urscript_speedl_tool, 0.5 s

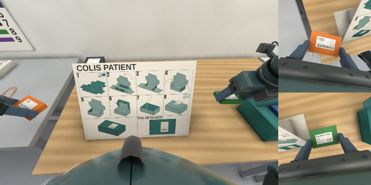R 306 287 251, -1 95 32, 100 0 3, 74. L -342 275 200, 19 91 38, 90 0 -44, 84. Base. Head -3 47. Camera 476, 0 73 69, 100 0 0

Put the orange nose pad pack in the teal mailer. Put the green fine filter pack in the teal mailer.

speedl(in_tool([0.000, 0.000, 0.000, 0.00, 0.00, 0.00]), a=5) # right
rq_move(88) # right
speedl(in_tool([0.000, 0.000, 0.000, 0.00, 0.00, 0.00]), a=5) # left
rq_move(67) # left
set_base([-0.018, -0.094, 0.002])
set_head([0.00, 0.00])
